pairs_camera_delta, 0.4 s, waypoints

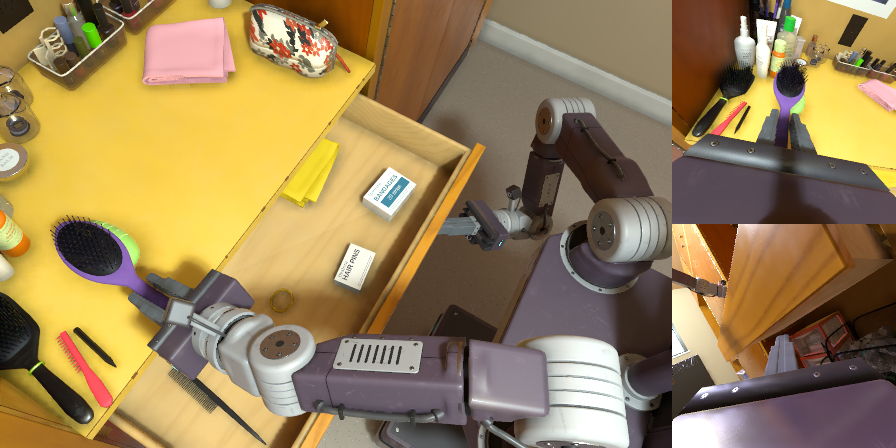R 211 7 1094, -91 4 -41, -32 -69 65, 0. L -240 88 677, -74 -20 64, 55 -72 41, 21. Camera 1584, 7 -46 -88

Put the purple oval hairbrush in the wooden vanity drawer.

R: position x=+40 y=-4 z=-44 rotation rx=+0.6 ry=+1.9 rz=-1.4 | L: position x=+55 y=-37 z=+25 rotation rx=-1.6 ry=+9.2 rz=+15.3 grip=-21
